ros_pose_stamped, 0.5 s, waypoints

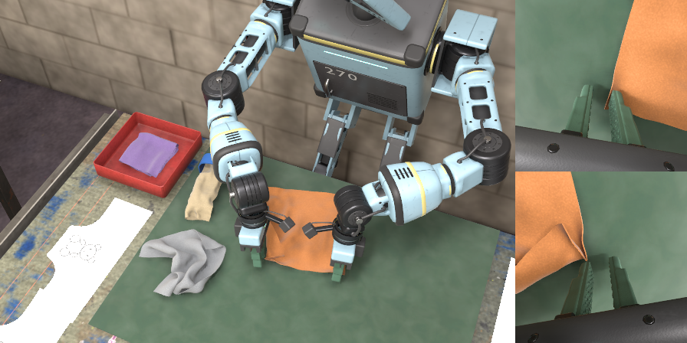R 672 -35 882, 16 14 -98, 95 23 19, 20. L 628 148 879, 19 -3 -98, -95 -25 -18, 20. Base. Camera 1406 369 2158, -58 -31 -75, -44 90 -3
right_pose: {position: {x: 0.6718, y: -0.0345, z: 0.8820}, orientation: {x: 0.611, y: 0.785, z: 0.106, w: 0.018}}
right_gripper: {position: 0.0197}
left_pose: {position: {x: 0.6277, y: 0.1477, z: 0.8792}, orientation: {x: -0.786, y: 0.611, z: -0.086, w: 0.047}}
left_gripper: {position: 0.0204}
base: {forward: 0.0000, left: 0.0000, turn_left: 0.000}

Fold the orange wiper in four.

right_pose: {position: {x: 0.6603, y: -0.0552, z: 0.9158}, orientation: {x: 0.612, y: 0.786, z: 0.092, w: 0.009}}
right_gripper: {position: 0.0365}
left_pose: {position: {x: 0.6104, y: 0.1522, z: 0.9138}, orientation: {x: -0.787, y: 0.610, z: -0.078, w: 0.037}}
left_gripper: {position: 0.0334}
base: {forward: 0.0000, left: -0.0001, turn_left: 0.000}
